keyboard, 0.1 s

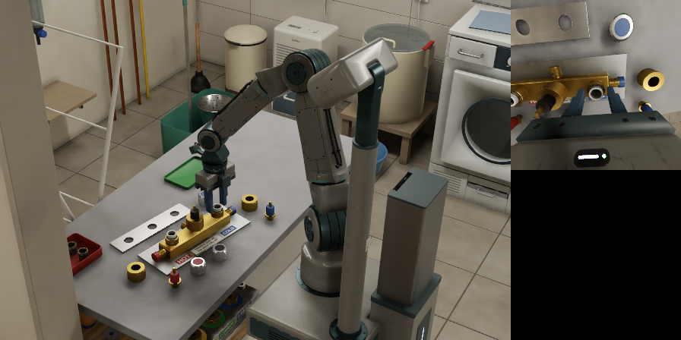R -106 1310 1815, 1 100 0, 68 0 73, 42. Base. Camera 1387, 0 55 84, 100 0 0

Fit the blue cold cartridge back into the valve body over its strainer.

> d1 r8 w1
